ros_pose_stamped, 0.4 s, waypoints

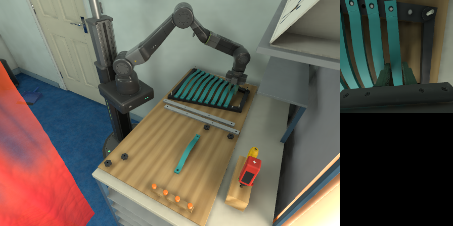R 580 402 59, 0 0 -100, 95 30 0, 27. Base. Camera 1010 -538 745, -53 52 -67, 69 72 1
pose: {position: {x: 0.5800, y: 0.4022, z: 0.0586}, orientation: {x: 0.591, y: 0.806, z: 0.002, w: 0.001}}
gripper: {position: 0.0270}
base: {forward: 0.0000, left: 0.0000, turn_left: 0.000}

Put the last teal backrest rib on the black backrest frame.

pose: {position: {x: 0.5803, y: 0.4023, z: 0.0640}, orientation: {x: 0.591, y: 0.806, z: 0.002, w: 0.000}}
gripper: {position: 0.0361}
base: {forward: 0.0000, left: -0.0001, turn_left: 0.000}
